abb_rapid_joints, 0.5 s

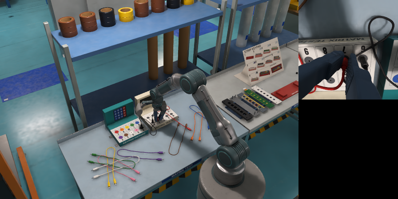R joints -3 43 93 -3 39 27, 648 29 62, 9 -2 -100, 37 93 1, 10. Torso joints 204. Base. Camera -483 817 1347, 65 -42 -63, -57 -82 -3
MoveAbsJ [-3.3,42.8,92.9,-2.6,39.3,27.3], vmax, fine, tool0;
g_MoveTo 10.5;
Set_torso [204.2];
Set_base [0.0,0.0,0.0];

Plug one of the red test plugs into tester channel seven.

MoveAbsJ [-3.3,44.9,92.2,-2.9,38.3,27.6], vmax, fine, tool0;
g_MoveTo 0.0;
Set_base [0.0,0.1,0.0];
